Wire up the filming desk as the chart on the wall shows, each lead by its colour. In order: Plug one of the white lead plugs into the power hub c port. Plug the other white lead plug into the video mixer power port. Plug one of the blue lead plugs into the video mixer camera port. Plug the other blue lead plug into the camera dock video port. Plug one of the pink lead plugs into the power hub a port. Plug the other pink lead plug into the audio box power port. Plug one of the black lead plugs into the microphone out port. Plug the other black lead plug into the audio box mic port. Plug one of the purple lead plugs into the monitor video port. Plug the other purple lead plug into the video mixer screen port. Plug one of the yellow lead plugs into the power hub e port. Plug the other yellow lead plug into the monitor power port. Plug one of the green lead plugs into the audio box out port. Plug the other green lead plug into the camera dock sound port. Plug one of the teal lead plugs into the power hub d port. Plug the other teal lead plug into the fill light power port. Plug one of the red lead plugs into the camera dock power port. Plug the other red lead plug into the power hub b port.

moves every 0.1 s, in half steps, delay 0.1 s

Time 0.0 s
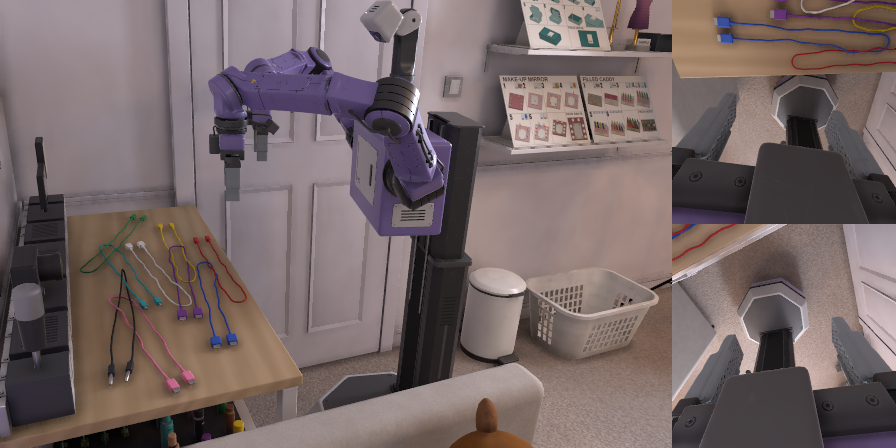C521 R450603642500600500480500598094e483546720 L447598544500600500480500598094e526544518

hold
L502500499
L507506496498504496500
L515514490496508488500e497494508
L529526481493514481500e496490513
L544534471490518471500e495484521
L559540461489524461500e496480527
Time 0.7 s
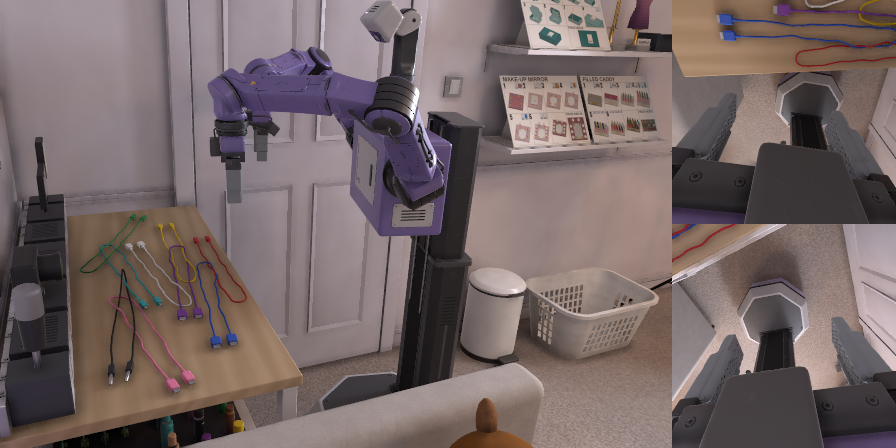C521 R450603642500600500480500598094e483546720 L448600543504600499483502598094e526543518

L578542450489530452500e493474535
L592540438494534443500e492470542
L609534427496534435500e495468547
L622520418502534429500e496466554
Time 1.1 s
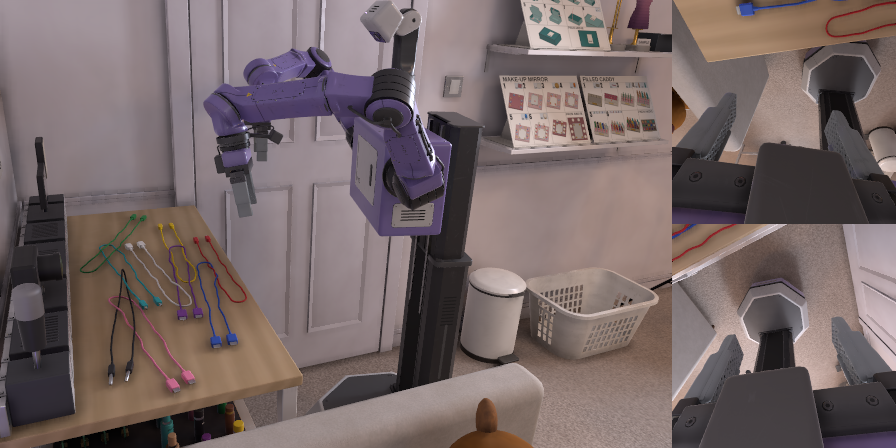C521 R450603642500600500480500598094e483546720 L458606537525597491498510600094e525540522

L635502412511532425500e498462562
L647480410520528425500e500460567
L655458413532520426500e504460574
L661436419542512432500e507460580
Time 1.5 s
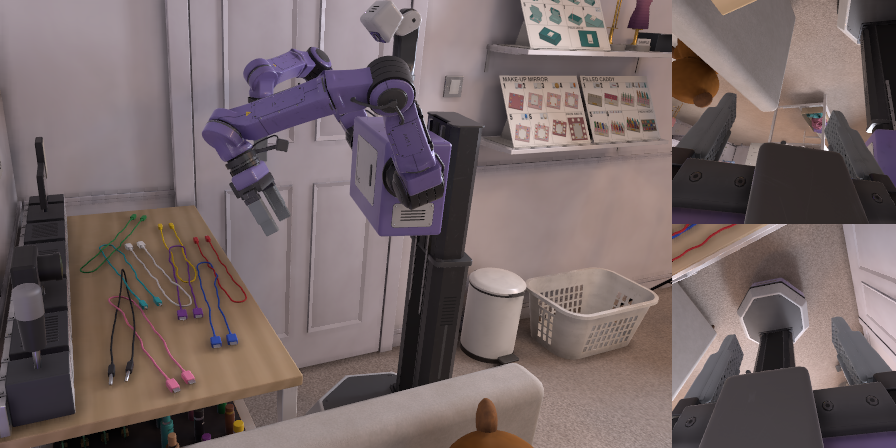C521 R450603642500600500480500598094e483546720 L477609524556582487518503598094e525535530

L665416428553504440500e509462585
L665398441562498453500e514462589
L663390455564488468500e516466590
L663398472551470481500e516472584
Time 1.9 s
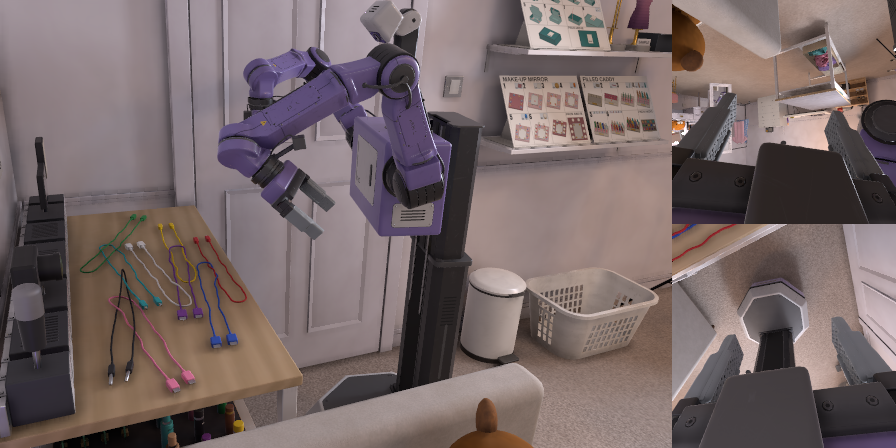C521 R450603642500600500480500598094e483546720 L501598512579561501519474595094e527529542

L661426486519440488500e507482572
L656466498473408482500e498492553
L651502507432380467500e486500534
L644524515405364449500e479504520
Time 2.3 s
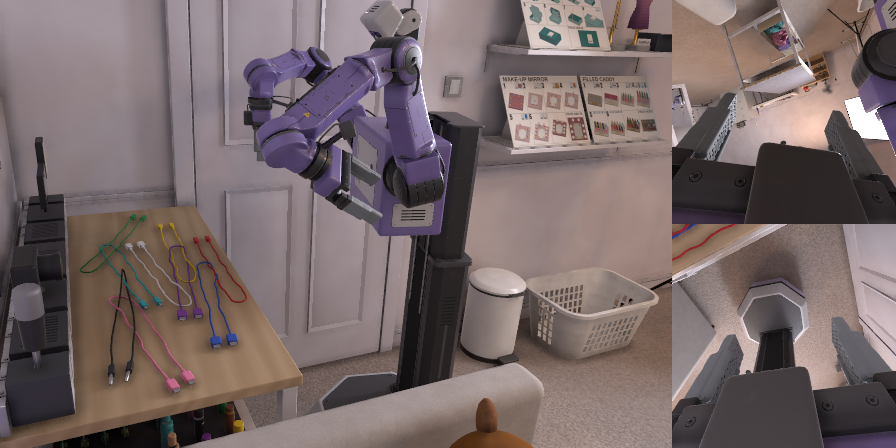C521 R450603643500600500480500598094e483546720 L525586509580552530495457590094e529525553

L638534520396358436500e477506512
L630532526397362429500e478506509
L619530532403370428500e480506510
L607524535413380430500e481506512
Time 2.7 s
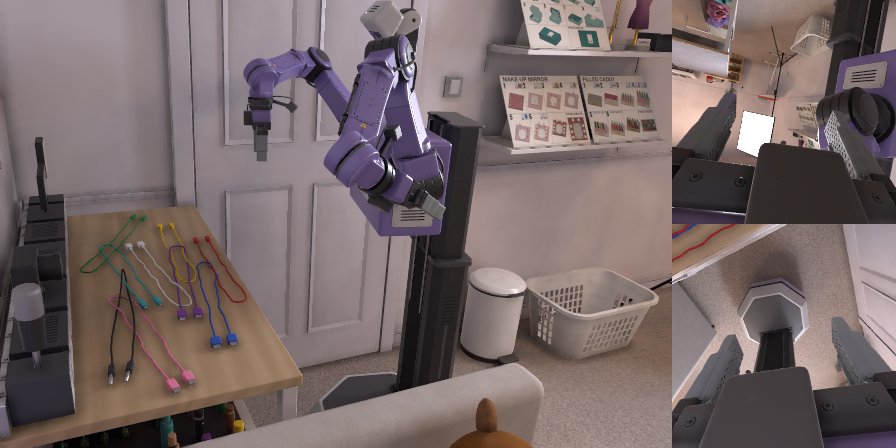C521 R450603642500600500480500598094e483546720 L546590511563554556430509570094e527526555

L597522536423390436500e483504511
L583518536433402442500e486504512
L571514534443414448500e488504511
L557512529455428455500e489504510
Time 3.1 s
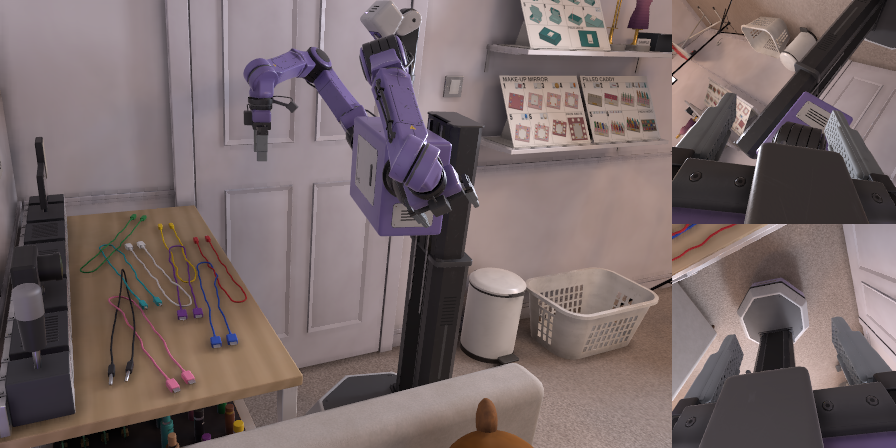C521 R450603642500600500480500598094e483546720 L561593516545561565416554508094e524526557

L546508524464444464500e490504507
L531506518476460474500e494502505
L521502510485476483500
L510502506
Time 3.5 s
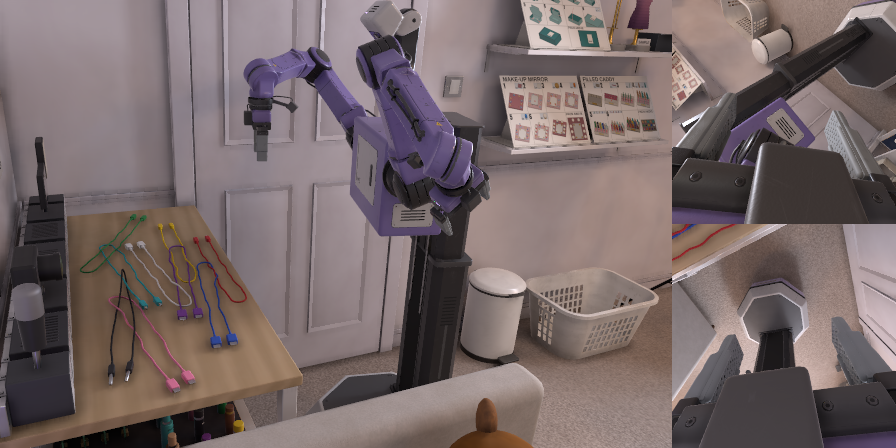C521 R450603642500600500480500598094e483546720 L569595520536567565433567469094e523527558

hold
hold
L500500500
hold
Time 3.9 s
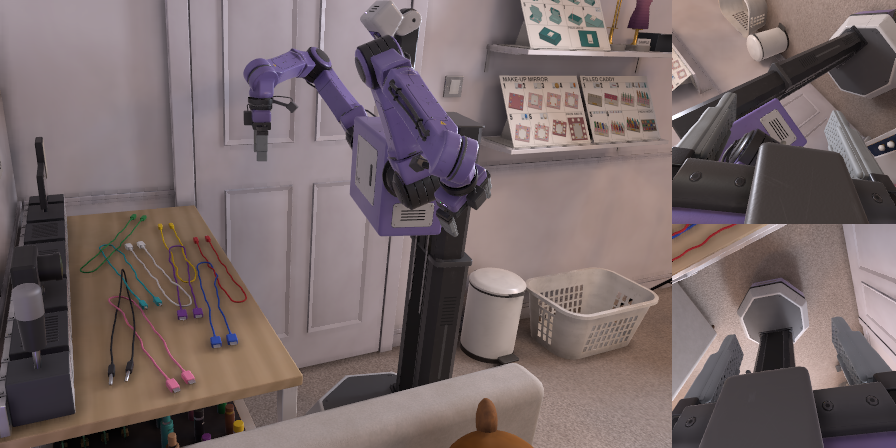C521 R450603642500600500480500598094e483546720 L570595521536567565437569463094e522527558

hold
B500500502
B500500510
B500500523
L502500499 B500500538
L504500498500498500500 B500500551
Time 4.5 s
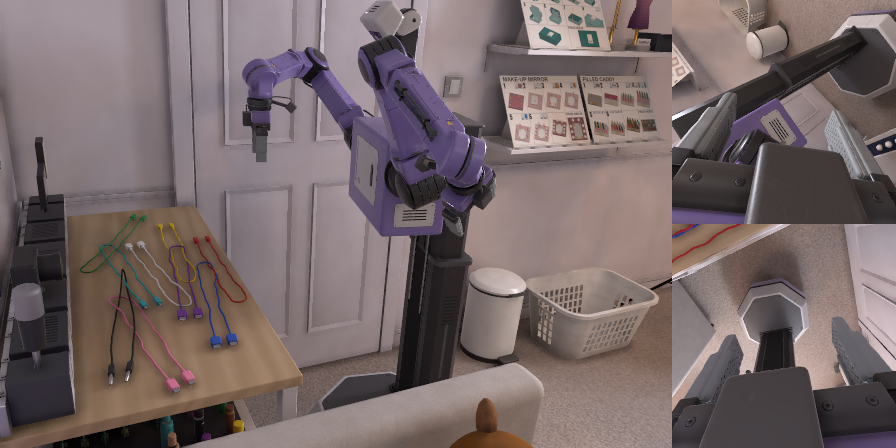C521 R450603639500600500476500597094e481546718 L574595522533567566439569461094e524527558

B500500562
R501500497 B500500571
R501500497 L503500501 B500500578
B500500582
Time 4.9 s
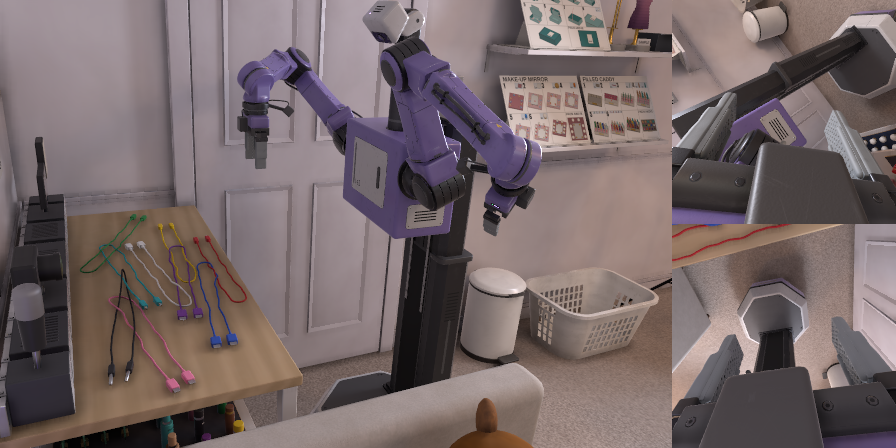C521 R449603620500600500460500592094e468546705 L592595527521567571447569450094e536527553

B500500584
B500500582
B500500578
B500500572
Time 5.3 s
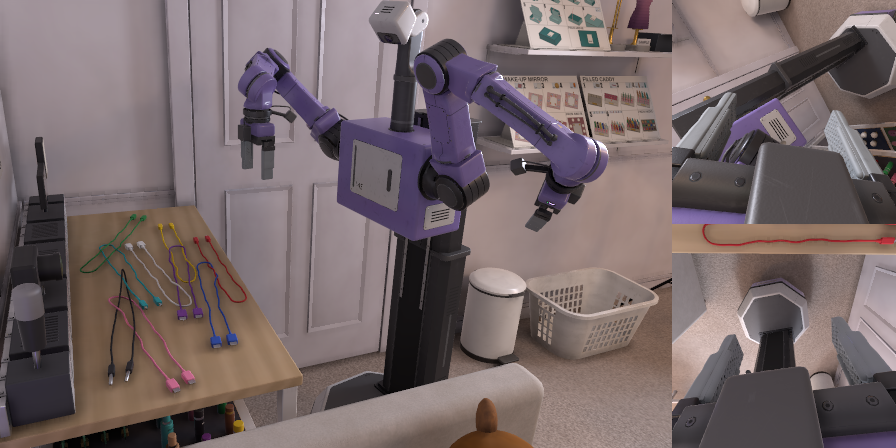C521 R454603596500600500440500580094e452546683 L614595538504567574459569440094e553527551

B500500563
B500500552
B500500539
L497500499 B500500526
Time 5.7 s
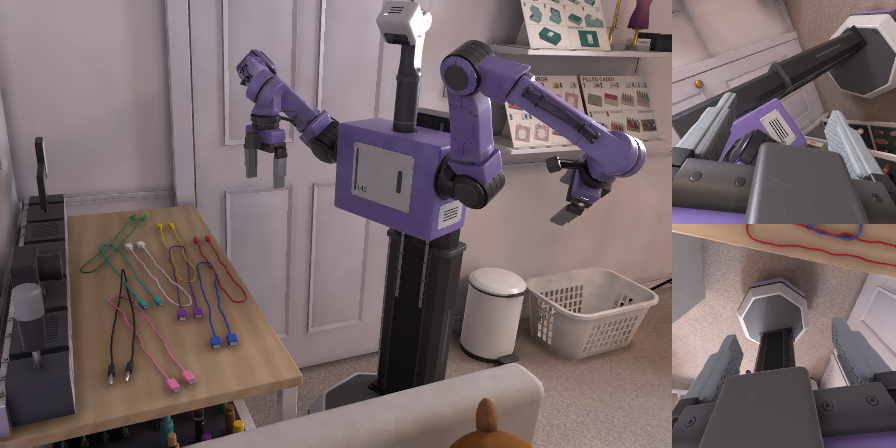C521 R461603580500600500428500569094e444546663 L629595549492567573470569434094e567527552

R499500503 B501500512
R497500504 B508500502
B521500498
B537500498
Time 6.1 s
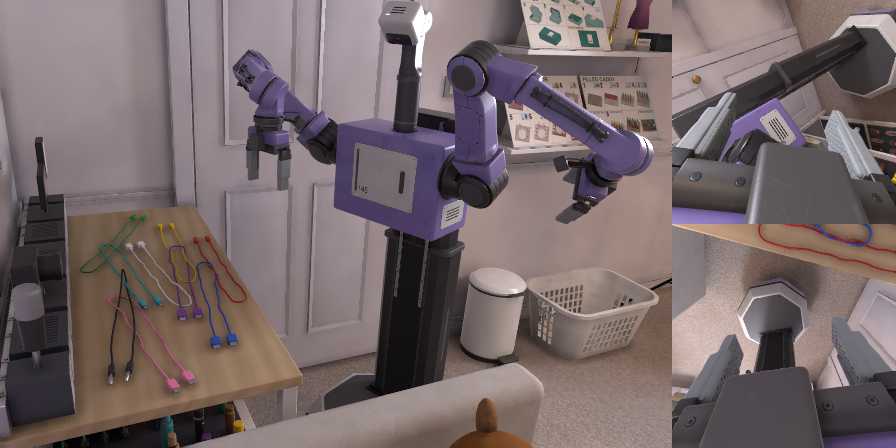C521 R462602576500600500425500567094e442546658 L630595551489568573472568432094e570527552

L491500491 B550500499
B560500499
B564500500
B564500500
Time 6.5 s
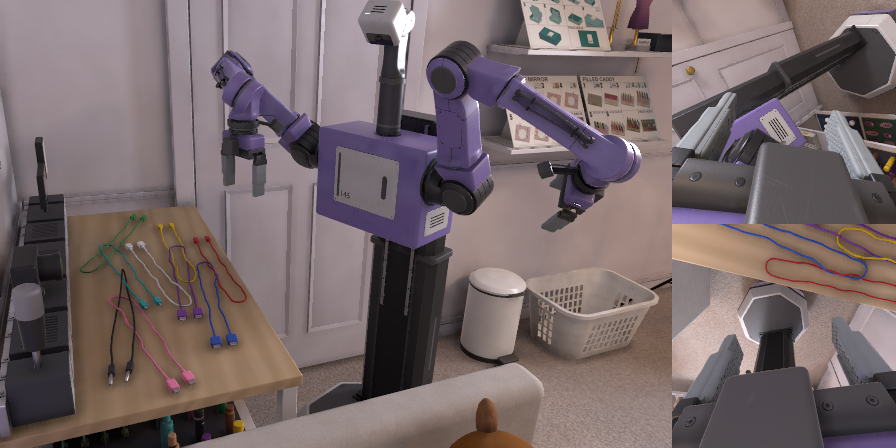C521 R448603561500600500426500567094e430546645 L616595534490567573472569433094e558527538

B558500500
B549500499
L504500503 B535500499
B519500500
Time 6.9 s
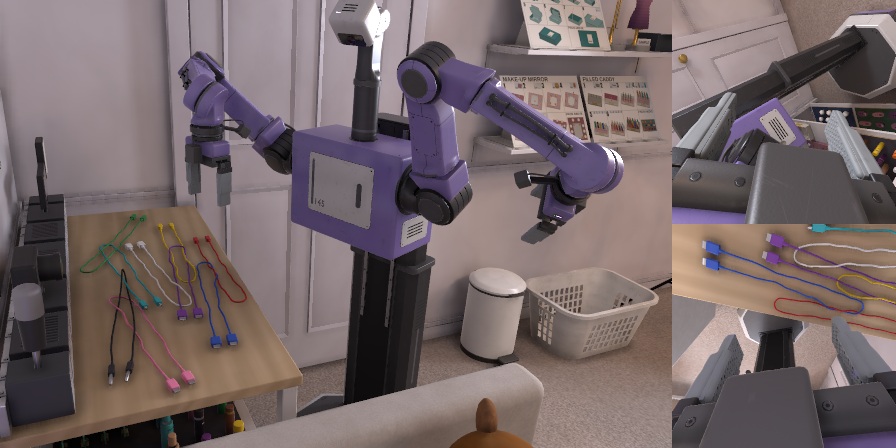C521 R432603544500600500426500567094e415546628 L601595518490567573472569433094e542527521

B506500506
B500500520
B499500536
L502500499 B500500542
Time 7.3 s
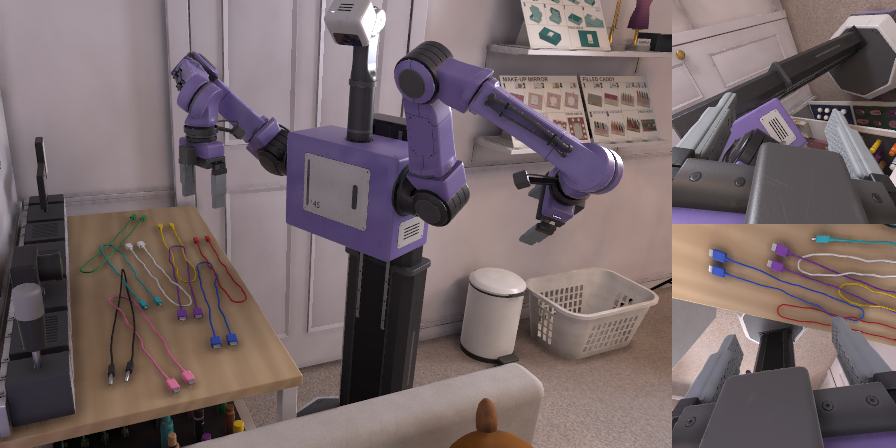C521 R433603540500600500424500565094e411546622 L602595519488568573474568432094e540527518

R499502494 B500500533
hold
hold
R498498505
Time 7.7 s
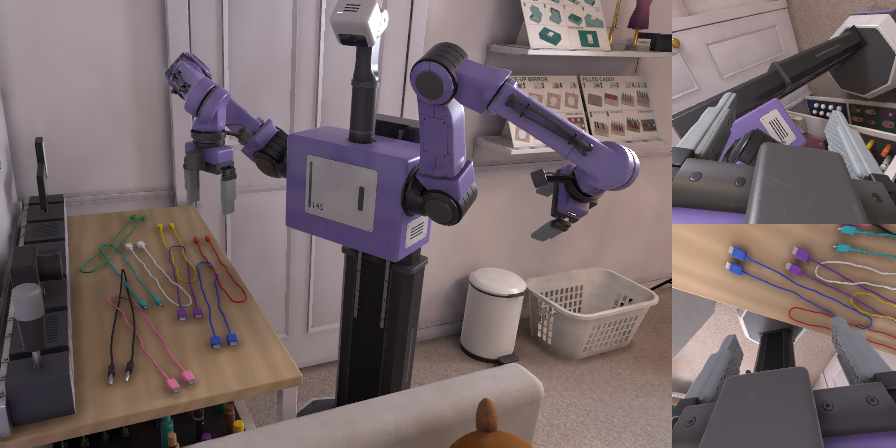C521 R437603533500600500419500559094e409546612 L607595524482567572479569430094e547527519

hold
hold
L501502497
hold
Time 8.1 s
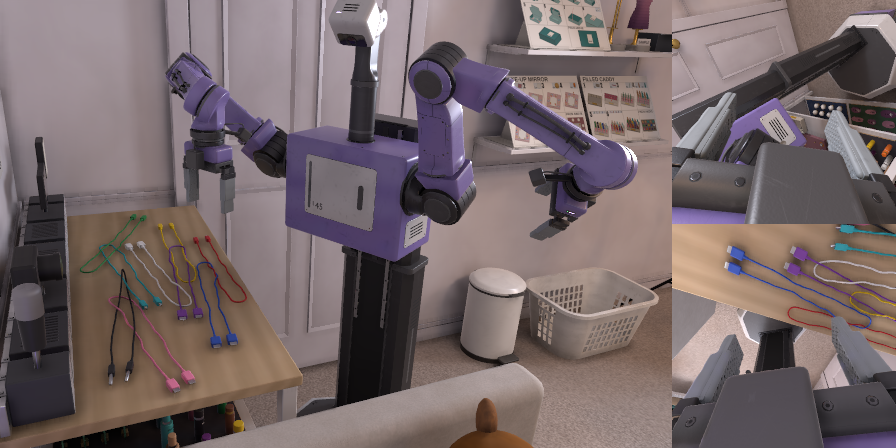C521 R437603533500600500419500559094e409546613 L607595524482567572479569430094e547527519

hold
hold
R496502497
R488508490496504506500
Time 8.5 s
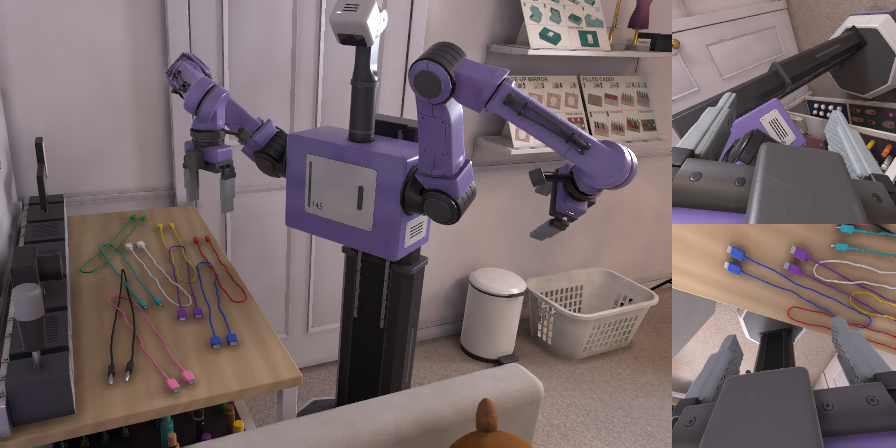C521 R437603533500600500419500559094e409546613 L607595524482567572479569430094e547527519

R474518480493510513500
R456528466486516521500e510490493
R435538452480524528500e514484488
R414546440473528536500e520480486
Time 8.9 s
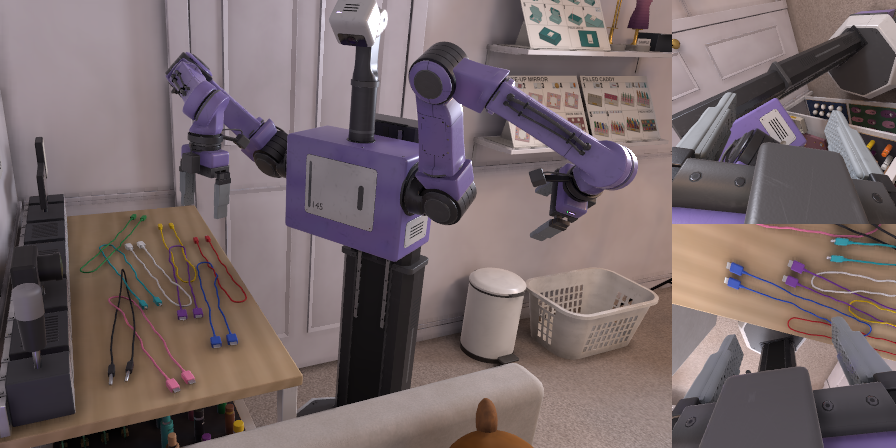C521 R433605530494600496422497563094e409546612 L607595524482567572479569430094e547527519

R395548430465530542500e522478482
R379548424456530547500e527476482
R368542421451528549500e532472479
R364536421444522549500e537470479
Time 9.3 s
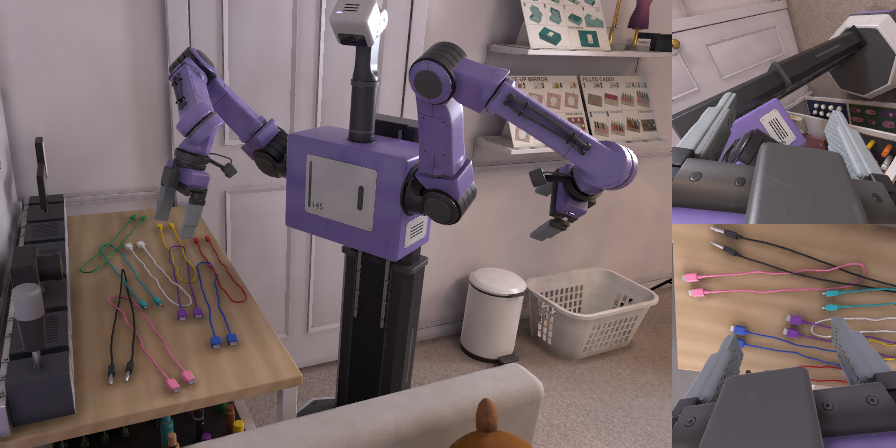C521 R418613520472594483434494575094e412543609 L607595524482567572479569430094e547527519

R366528426442514545500e540468477
R375524435440504537500e546466479
R390522450445494528500e548464480
R404526470453486517500e553464480
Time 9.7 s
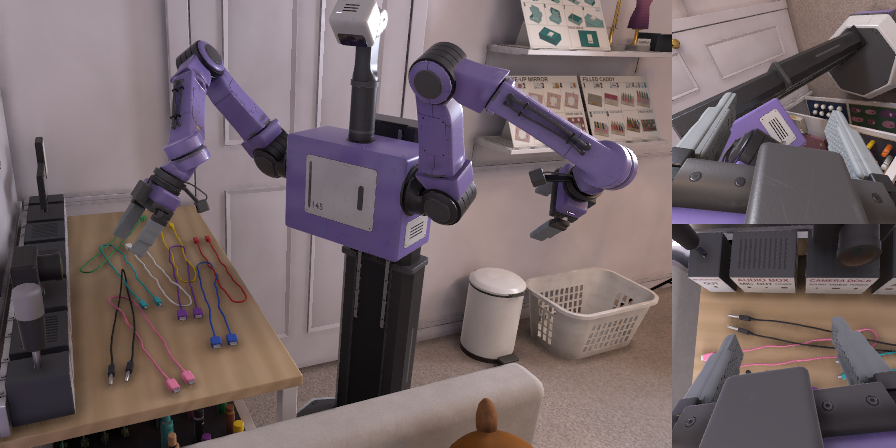C521 R398618509450577461441502581094e418539606 L607595524482567572479569430094e547527519

R421532495464480505500e555466481
R438542524478478491500e556466483
R451548558493478481500e558468486
R462556593508484471500e559470488
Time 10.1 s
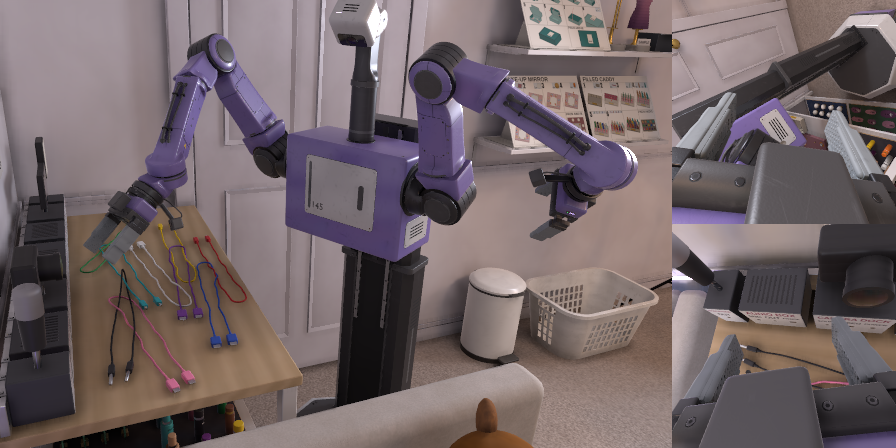C521 R386623507452566442433515573094e426534603 L607595524482567572479569430094e547527519

R467560626522492464500e560472490
R471556656534502461500e560474490
R475548676542512459500e559476488
R479536690548520462500e557478489
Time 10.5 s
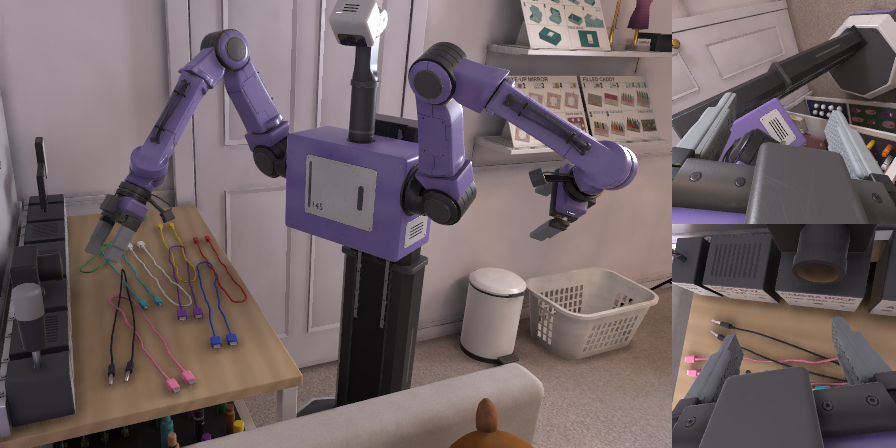C521 R381631525467578447433520571094e434529602 L607595524482567572479569430094e547527519

R484524694552526465500e553482489
R489512687550530470500e548486489
R494502674547532474500e542488490
R497494649541530479500e536492491
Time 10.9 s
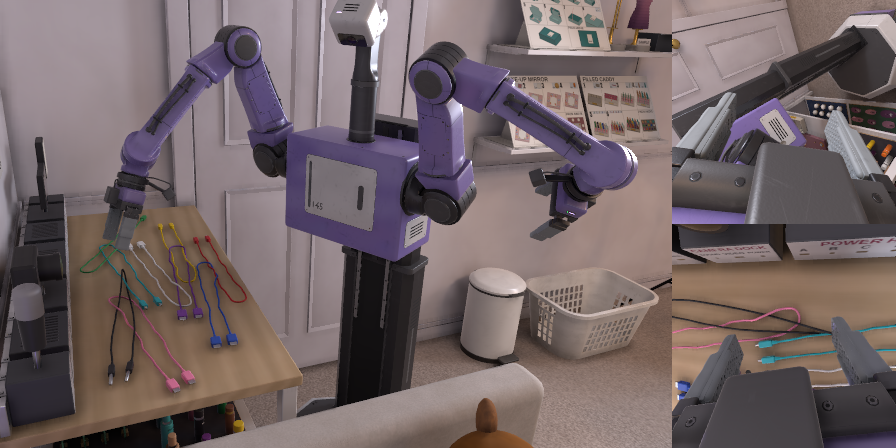C521 R378635553478593471445512582094e441526601 L607595524482567572479569430094e547527519

R501490621533526486500e529494492
R501490587524520490500e521496492
R501492551515512495500e512498494
hold
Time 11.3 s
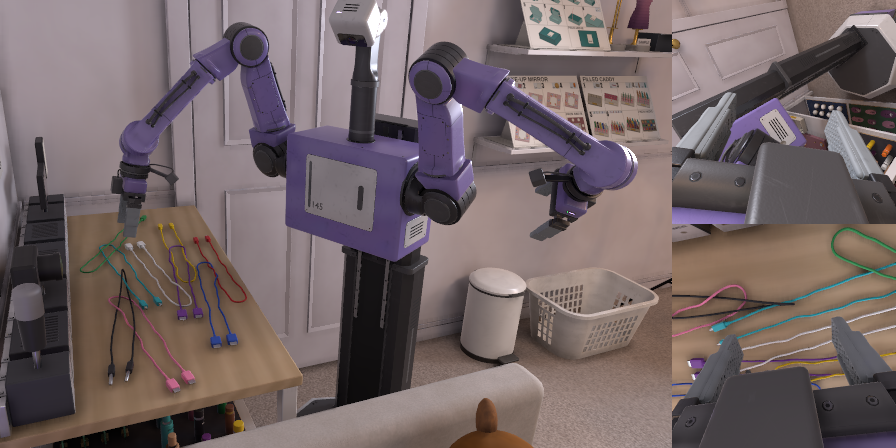C521 R378634572483598490457502590094e446525601 L607595524482567572479569430094e547527519

hold
hold
R500500500
hold
hold
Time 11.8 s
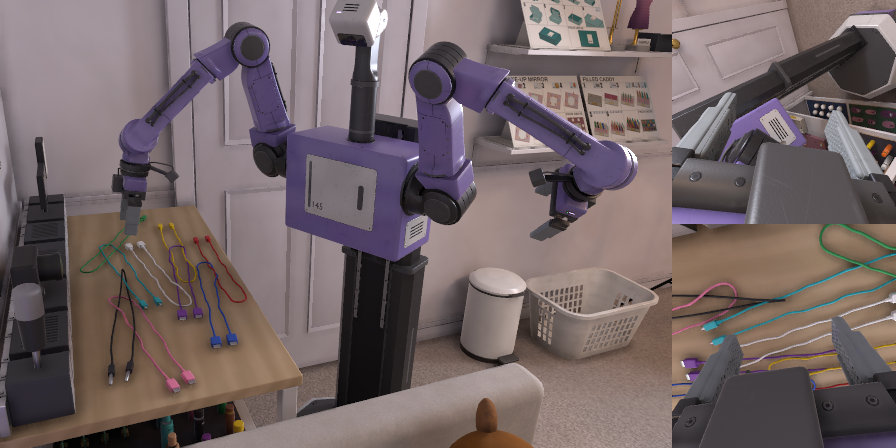C521 R378633573484598493458500591094e447525600 L607595524482567572479569430094e547527519

R493508517500510500460
R486516534498522501460
R481522547499534503460
R480524553498544505474
R481522552498548505500
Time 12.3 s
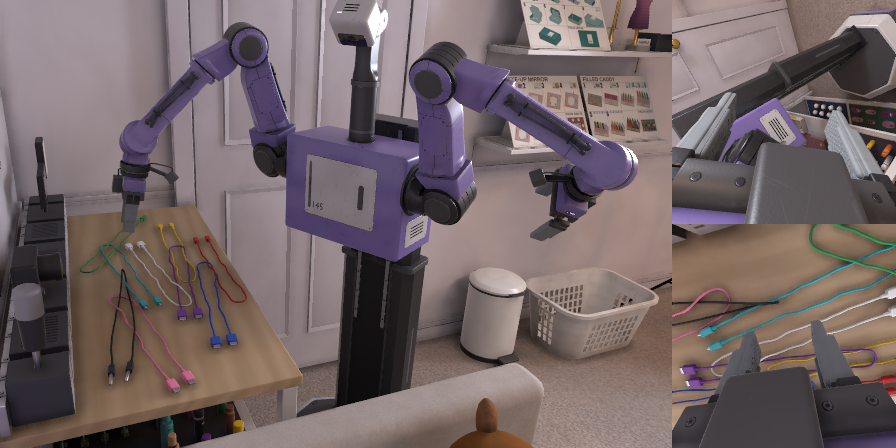C521 R377635577483598494466500594043e446525600 L607595524482567572479569430094e547527519

R482522549498552505500
R482520549499552507500
R481522550501554506500
R481522550501554506500
